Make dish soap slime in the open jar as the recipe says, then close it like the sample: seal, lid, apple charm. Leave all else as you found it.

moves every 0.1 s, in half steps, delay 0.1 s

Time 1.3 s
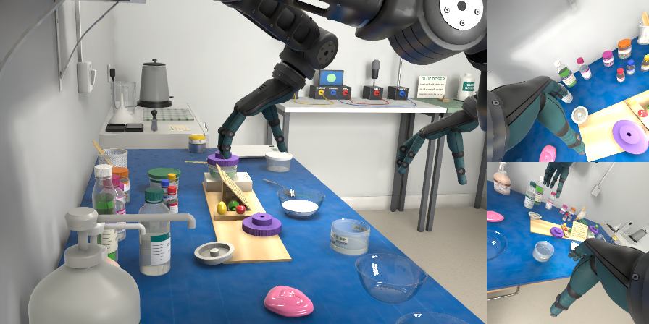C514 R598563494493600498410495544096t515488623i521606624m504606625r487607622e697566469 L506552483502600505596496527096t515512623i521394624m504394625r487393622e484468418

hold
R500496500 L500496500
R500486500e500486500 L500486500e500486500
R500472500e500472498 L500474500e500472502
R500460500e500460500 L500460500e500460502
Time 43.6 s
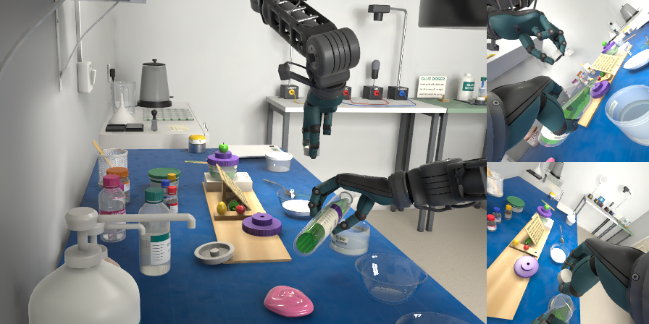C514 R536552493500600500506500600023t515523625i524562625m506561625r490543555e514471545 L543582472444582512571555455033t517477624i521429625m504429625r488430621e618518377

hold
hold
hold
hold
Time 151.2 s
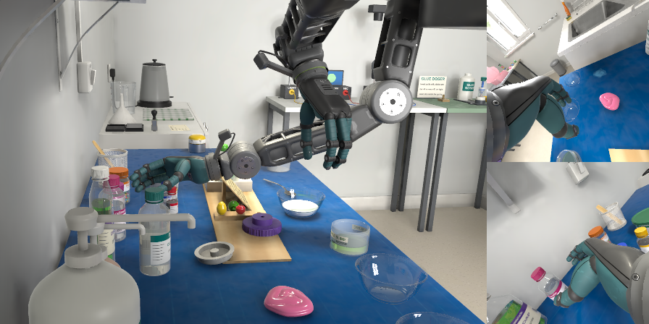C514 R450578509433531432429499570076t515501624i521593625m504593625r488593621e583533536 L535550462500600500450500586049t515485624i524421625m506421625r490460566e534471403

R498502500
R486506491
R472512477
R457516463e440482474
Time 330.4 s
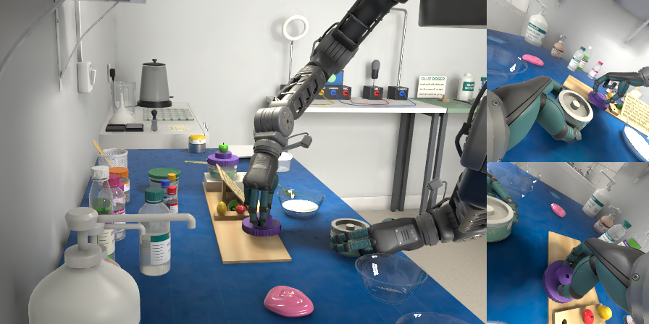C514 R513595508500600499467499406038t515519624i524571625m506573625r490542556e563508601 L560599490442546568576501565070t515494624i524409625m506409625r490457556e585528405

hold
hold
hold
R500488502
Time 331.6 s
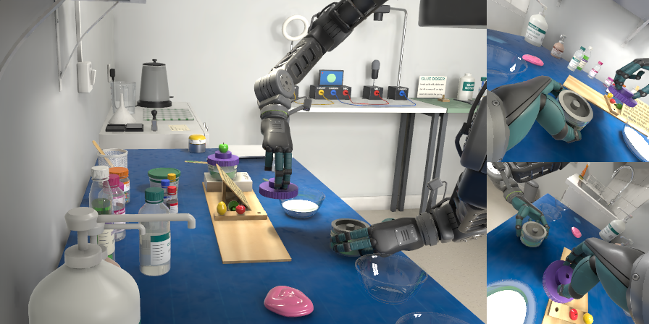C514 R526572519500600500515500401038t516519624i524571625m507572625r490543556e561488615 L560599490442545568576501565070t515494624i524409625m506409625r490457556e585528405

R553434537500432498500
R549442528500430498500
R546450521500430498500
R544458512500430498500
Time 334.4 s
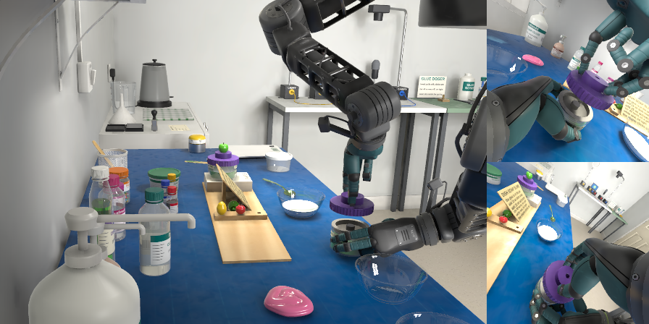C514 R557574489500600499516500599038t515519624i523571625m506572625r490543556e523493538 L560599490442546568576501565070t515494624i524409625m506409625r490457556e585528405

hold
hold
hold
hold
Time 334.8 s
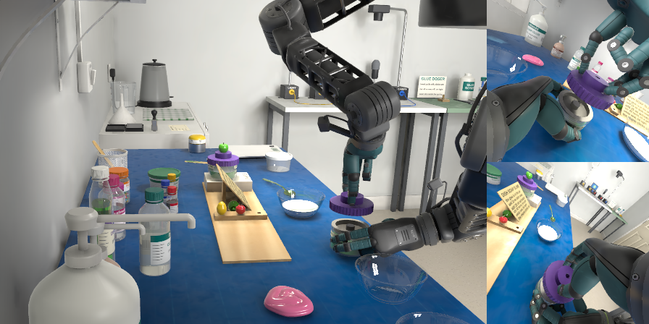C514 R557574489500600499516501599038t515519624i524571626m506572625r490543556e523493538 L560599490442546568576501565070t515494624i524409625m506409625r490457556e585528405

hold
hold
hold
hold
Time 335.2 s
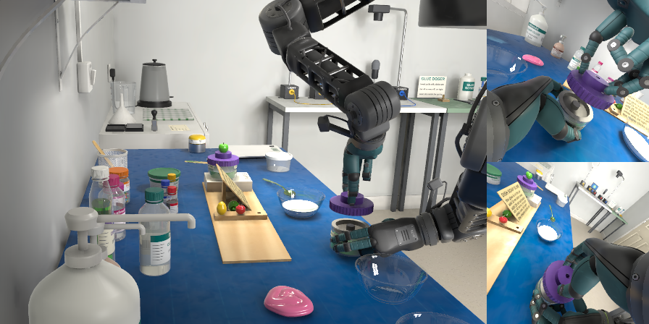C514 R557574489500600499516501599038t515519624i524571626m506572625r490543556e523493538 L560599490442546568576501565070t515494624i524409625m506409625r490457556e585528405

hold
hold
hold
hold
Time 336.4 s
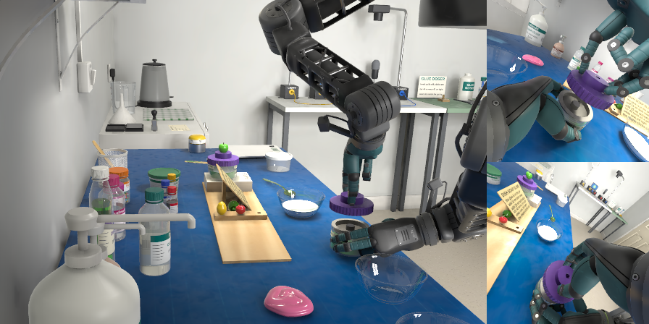C514 R557574489500600499516501599038t515519624i524571626m506572625r490543556e523493538 L560599490442546568576501565070t515494624i524409625m506409625r490457556e585528405

R500504500
R500508500
R502512500
R502512500
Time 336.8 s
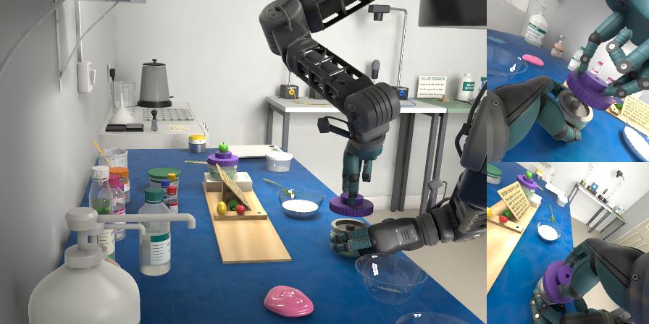C514 R557575489500600499516501599038t515519624i524571626m506572625r490543556e523494538 L560599490442546568576501565070t515494624i524409625m506409625r490457556e585528405

R502512500
R502510500
R502510500
R500512498
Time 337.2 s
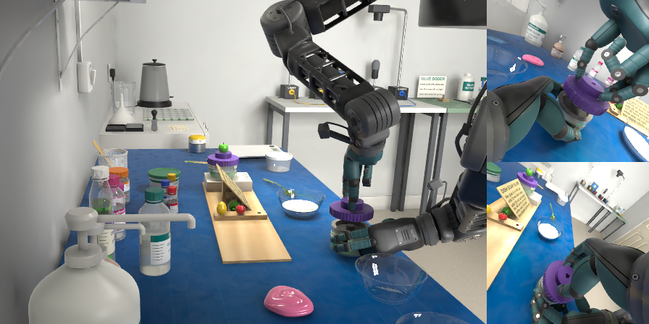C514 R558578489500600499516500599038t515519624i524571626m506572625r490543556e524495538 L560599490442546568576501565070t515494624i524409625m506409625r490457556e585528405

R500512498
R502510500
R502510500
R502512500
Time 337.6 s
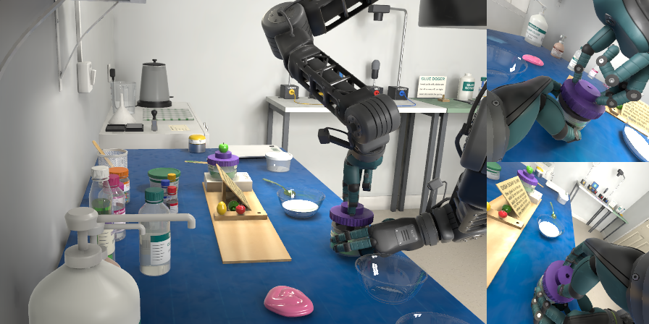C514 R558580489500600499516501599038t515519624i524571626m506572625r490543556e524496537 L560599490442546568576501565070t515494624i524409625m506409625r490457556e585528405

R500510500
R500510500
R500510500
R500510500
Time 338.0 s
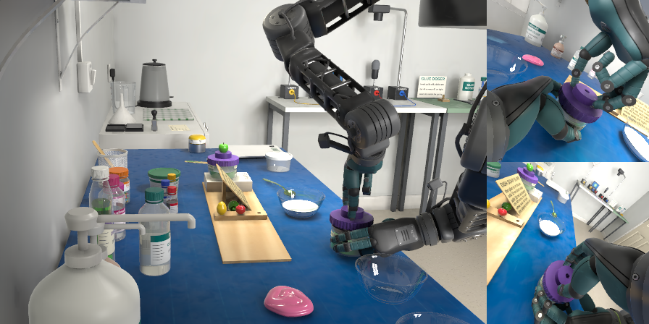C514 R558582489500600499516501599038t515519624i524571626m506572625r490543556e525497537 L560599490442546568576501565070t515494624i524409625m506409625r490457556e585528405

R500508500
R500508500
R500510500
R500510500
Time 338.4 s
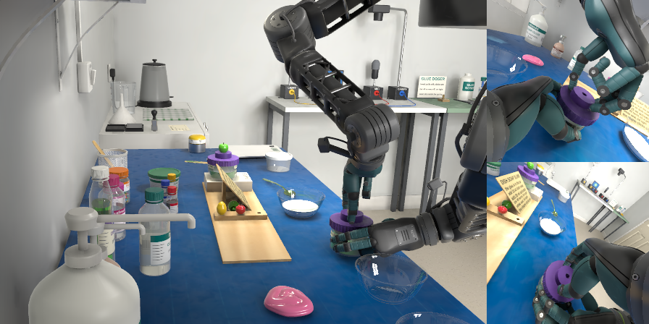C514 R558584489500600499516501599038t515519624i524571626m506572625r490543556e526498537 L560599490442546568576501565070t515494624i524409625m506409625r490457556e585528405

R500510500
R500510500
R500500500t502524495i498487497m500489497
hold
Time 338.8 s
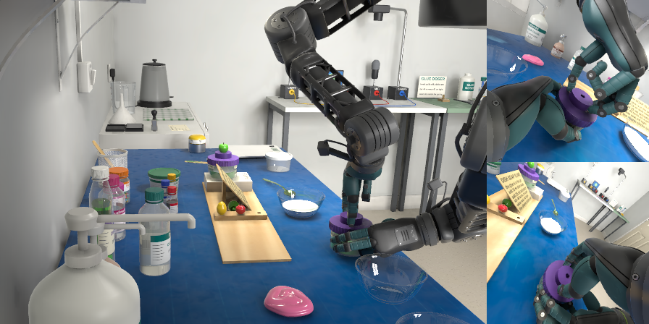C514 R558585489500600500516500599038t515519624i524571625m506572625r490543556e526498536 L560599490442545568576501565070t515494624i523409625m507409625r490457556e585528405

hold
R500500500i498488497m500489496
hold
hold
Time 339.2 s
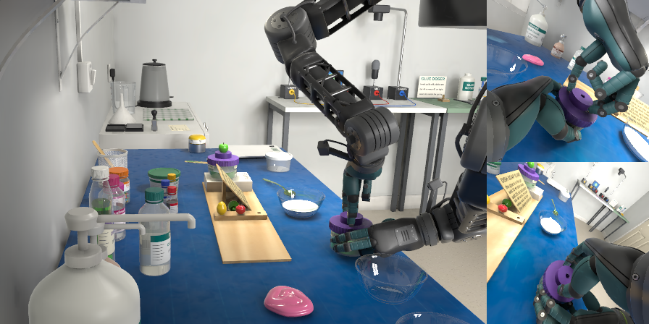C514 R558585489500600499516501599038t515519625i524571625m506572625r490543556e526498537 L560599490442545568576501565070t515494624i524409625m507409625r490457556e585528405

Rt501521495i498489497m500490497
Rt501522495i498488497m500489497
Rt502525494i498487497m500488496
Rt502528492i499486496m500487495
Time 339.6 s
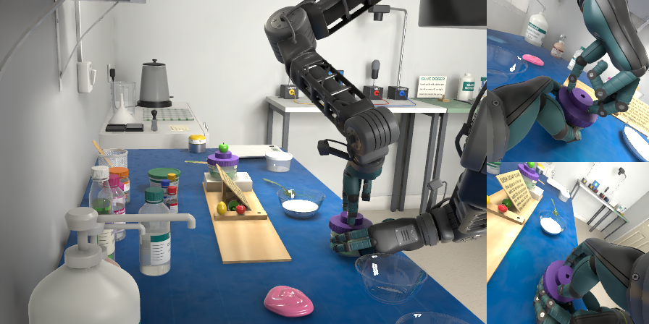C514 R558585489500600499516501599038t515519624i523571625m506572625r490543556e526498537 L560599490442545568576501565070t515494624i524409625m506409625r490457556e585528405

Rt502529492i499485496m500486495
Rt501523494i499488497m500489496
Rt501522495m500489497
Rt502525494i498487497m500488496
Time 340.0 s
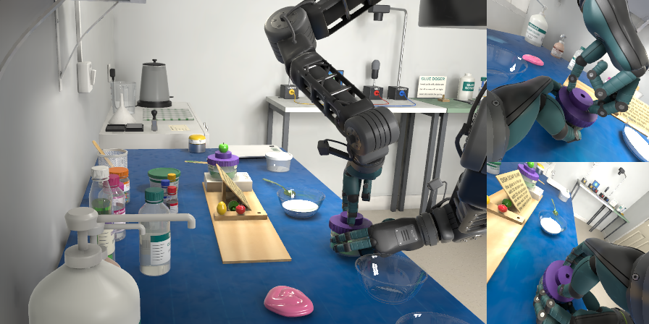C514 R558585489500600499516501599038t515519624i524571625m506572625r490543556e526498537 L560599490442545568576501565070t515494624i524409625m506409625r490457556e585528405

R500500500500504500500t502530491i498484496m500485495 Lt502464494i499520500m499518498
R502500500500524500500t503534489i498483495m500484494 Lt502462493i499520499
R502502500502546500500t503530491i498485496m500485495 Li499521499m500519497
R501502502502570500500t503524494i498487497m500488496
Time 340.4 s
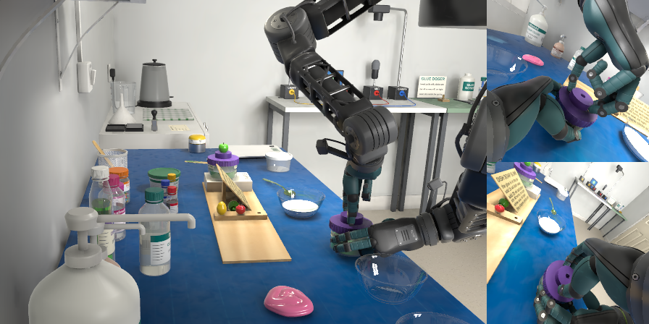C514 R558585489500600499527501596037t514519624i524571625m507572625r490543556e526499539 L560599490442545568576501565070t515494624i524409625m506409625r490457556e585528405

R501502502500584500500
R500502502500592500500
R500502498500592500500t508528493i497487497m499486496
R502502499500592500500t511531492i497485496m498483495e513510575
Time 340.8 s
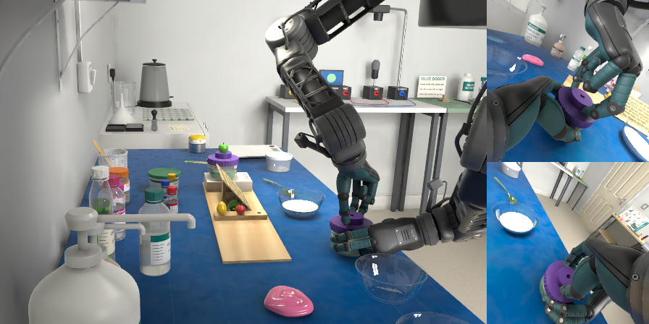C514 R558585489500600500577500564037t509520624i524570625m508573625r490543556e529504553 L560599490443546568577501564070t515495624i524410625m507409625r490457556e585528405

R502502499498592501500t511534490i497483495m498482494
R500502498498594501500
R500502498500594500500
R499502498500594500500t509534489 Lt503460492i498521499m499519497
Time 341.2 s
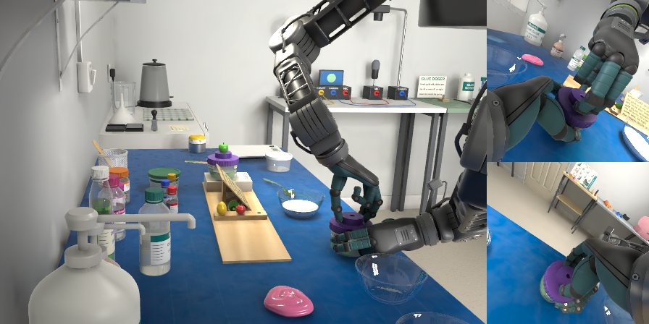C514 R559585489500600500600500502037t513520624i524570625m507573625r490543556e534505570 L560599490443546568577501564070t515495624i524409625m507409625r490457556e585528405

R499502498498594501500
R498502500498592501500e543498580
R498502500500586502500
R498502500500566502500t511534489
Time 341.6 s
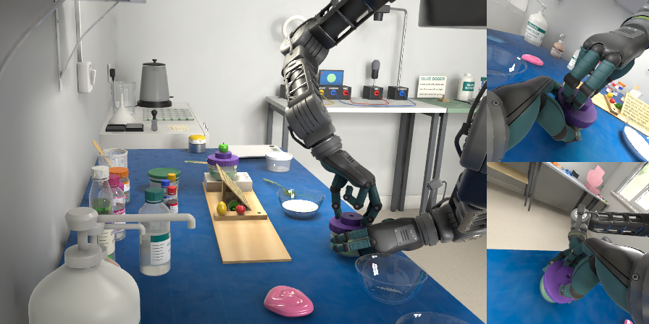C514 R559585489500600500585500447037t512520624i524570625m507573625r490543556e541506582 L560599490443546568577501564070t515495624i523409625m506409625r490457556e585528405

R498502500500546502500 Lt503459492i499522499m500520497
R498502500500534502500
R498502500500532502500
R498502500500532502500
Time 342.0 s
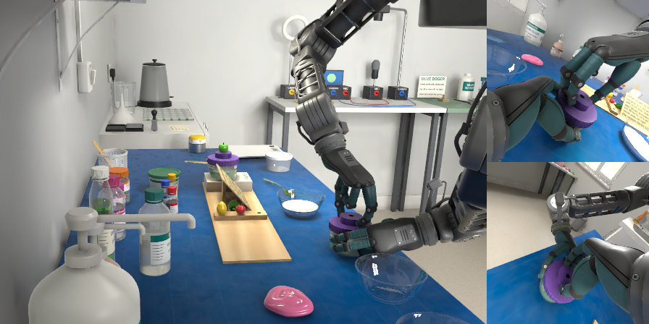C514 R559585489500600500557500418037t512520624i524570625m507573625r490543556e548506591 L560599490443546568577501564070t515495624i524409625m507409625r490457556e585528405

R496502499500532502500t513534489
R498502500500532500500
R500502502502532500500
R500502502502530500500t506535489
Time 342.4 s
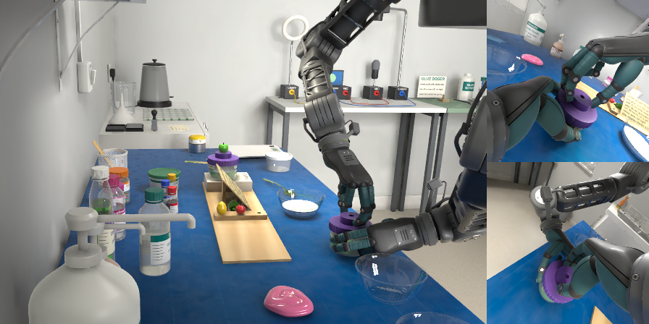C514 R558585489500600500537500407037t518519624i524571625m507572625r490543556e553507595 L560599490443546568577501564070t515495624i524409625m507409625r490457556e585528405

R500502502500530502500
R500502502500532502500
R500502502502538500500
R498502500502560500500
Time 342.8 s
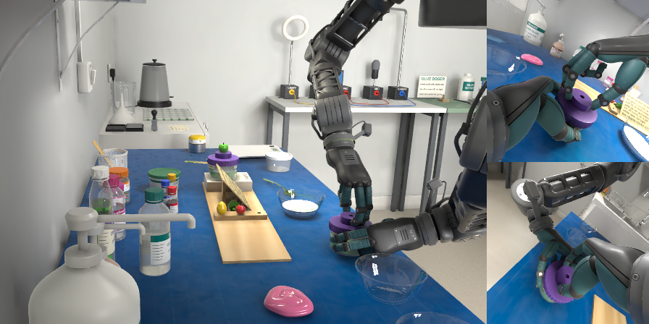C514 R559585489500600500519500402037t514520624i524571625m507572625r490543556e558509597 L560599490443546568577501564070t515495624i524409625m507409625r490457556e585528405

R500502500502576500500
R504502501500564500500
R502502500500546502500
R498502501501536502500
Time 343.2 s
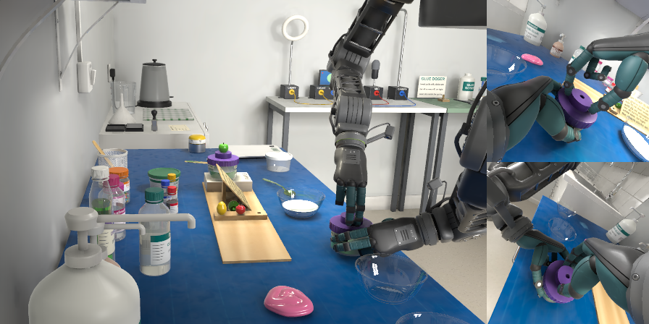C514 R559585489501600500473500404037t514520624i524570625m507572625r490543556e577515599 L560599490443546568577501564070t515495624i524409625m507410625r490457556e585528405

R498502501502532500500
R500502500502532500500
R502502500502538500500
R502502499502558500500e578524473
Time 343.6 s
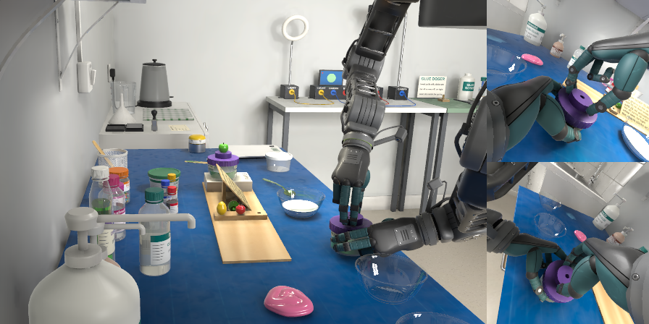C514 R558585489500600500451500413037t518519625i524571625m507572625r490543556e587518598 L560599490443546568577501564070t515495624i524410625m507410625r490457556e585528405

R502502499500580500500
R502502499500592500500
R502502499502588500500e608528425
R502502499502566500500
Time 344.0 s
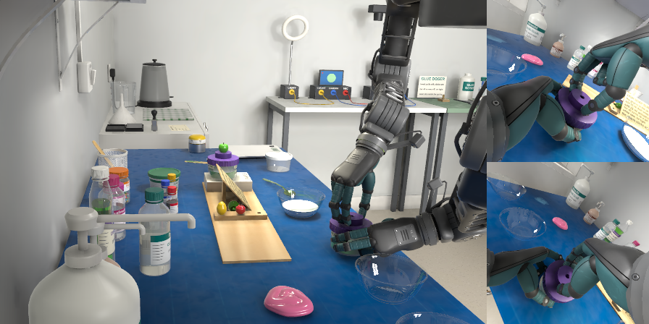C514 R558586489501600499412501452037t517520625i524571625m507572625r490543556e609524586 L560599490443546568577501564070t515495624i524410625m507410625r490457556e585528405

R500502500502544500500
R502502500502534500500
R502502499502532500500
R502502499500532500500t504534489
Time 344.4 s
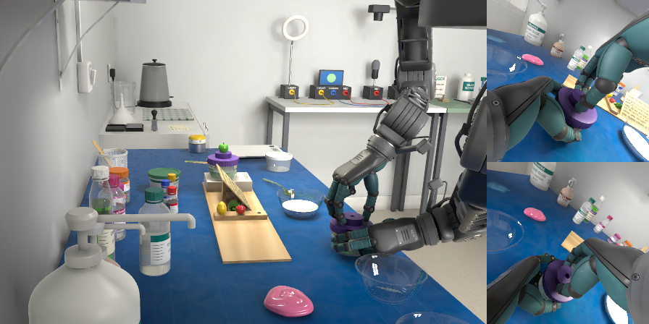C514 R558586489500600500402500480037t518519625i524571625m507572625r490543556e616525579 L560599490443546568577501564070t515495624i524410625m507410625r490457556e585528405

R502502499500536500500
R500502498500558500500e539506431
R500502498500574498500
R502502499500564498500
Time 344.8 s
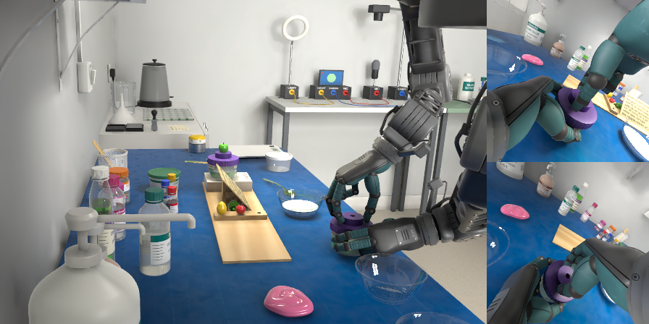C514 R558586489500600499401500517037t514520624i524571625m507573625r490543556e625526565 L560599490443546568577501564070t515495624i524410625m507410625r490457556e585528405

R502502499502546500500e508504448
R502502500502534500500e488510471
R500502500500532498500
R502502500500532498500e499504467
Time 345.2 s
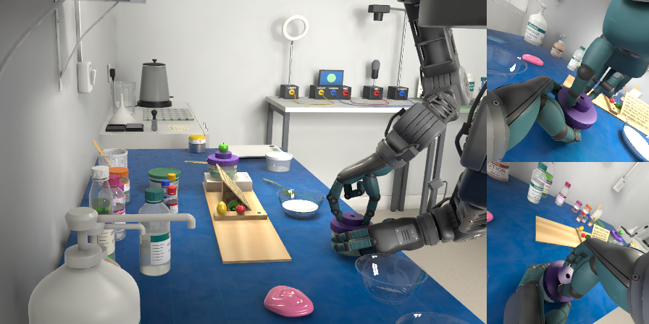C514 R558586489500600500412500547037t514520624i524571625m507573625r490543556e626527556 L560599490443546568577501564070t515496624i524410625m507410625r490457556e585528405

R502502499500530500500t509534489
R500502500500526500500
R502502499500522498500
R500502498500520498500
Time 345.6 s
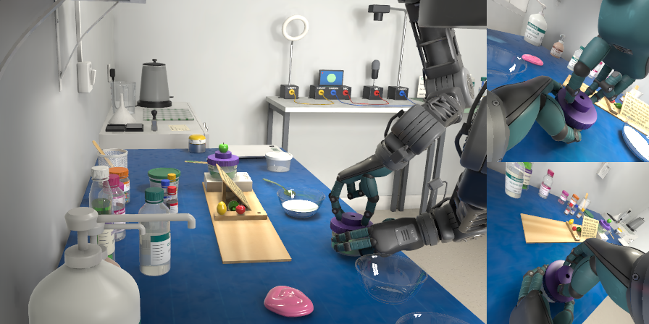C514 R558586489500600500423500564037t517520625i524571625m507572625r490543556e627527550 L561599490443546568577501564070t515496624i524410625m507410625r490457556e585528405

R500500498500520500500
R500500498498520500500e496502483
R500502498498518500500
Re491504494
